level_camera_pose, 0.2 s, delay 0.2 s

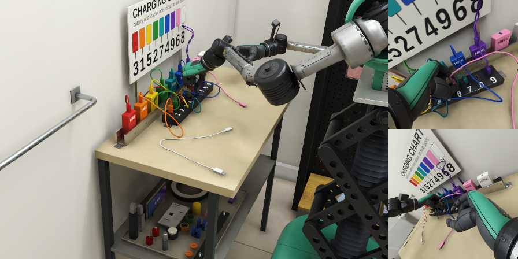R 192 633 1626, -39 21 -90, -92 0 40, 14, tips 15 26 124, 15 67 125, 7 43 74, -10 40 66, -21 39 59. L 23 687 1502, 1 97 23, 93 8 -36, 0, tips 17 -40 123, 15 -64 127, 6 -45 63, -10 -43 56, -22 -42 51. Base. Camera 744, 2 50 87, 100 -4 0
R548658657461521410408500540014t500500500i500500500m500500500r500500500l500500500 L506672625501597523593508464000t500500500i500500500m500500500r500500500l500500500 B500500500

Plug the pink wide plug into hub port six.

Rl501500499 L506674625501597522593507464000t503469483i509544477
